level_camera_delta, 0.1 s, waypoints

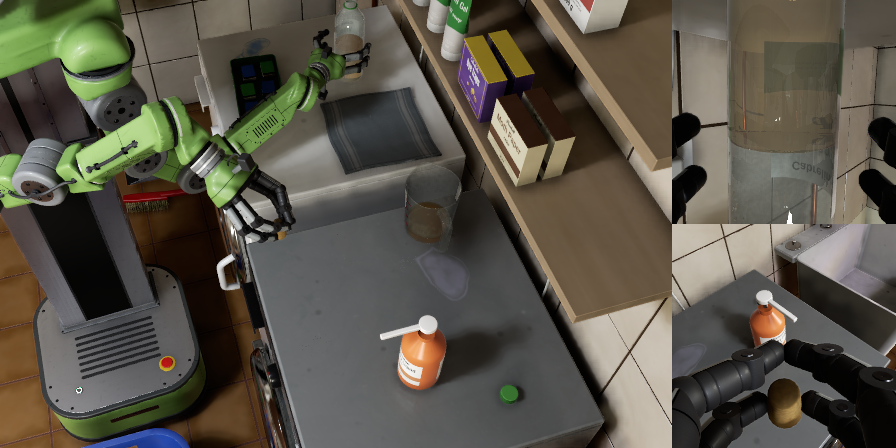R -87 1066 778, 73 58 -38, -46 0 -89, 0, tips 18 -6 146, 18 7 146, -18 17 147, -18 -18 147. L 32 1335 1539, 42 21 88, -90 0 43, 102, tips 19 59 147, 18 -59 147, -18 -59 147, -18 58 147. Camera 1449, 0 81 59, 100 -1 0

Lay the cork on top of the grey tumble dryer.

R510590520500501501500t500502499i500496498m500496498r500506498 L470480440500500500501t500499501i500500500m500500500r500500500
